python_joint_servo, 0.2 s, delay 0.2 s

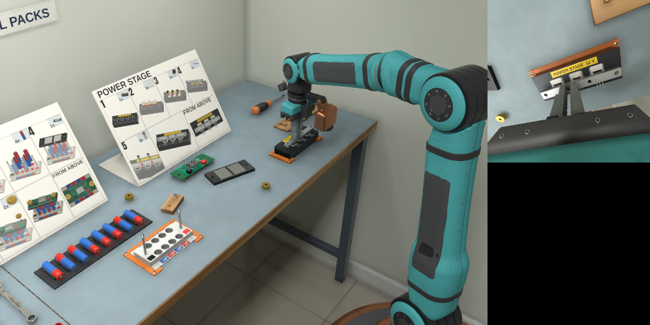R joints -23 2 106 0 72 165, 614 233 62, 0 0 -100, 61 -79 0, 8. Camera -718 566 850, 83 -10 -55, -13 -99 -1
arm.servo_j([-0.398, 0.028, 1.854, -0.001, 1.259, 2.881])
arm.gripper.move(0.008)

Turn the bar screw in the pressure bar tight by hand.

arm.servo_j([-0.398, 0.028, 1.853, -0.001, 1.261, 2.881])
arm.gripper.move(0.023)
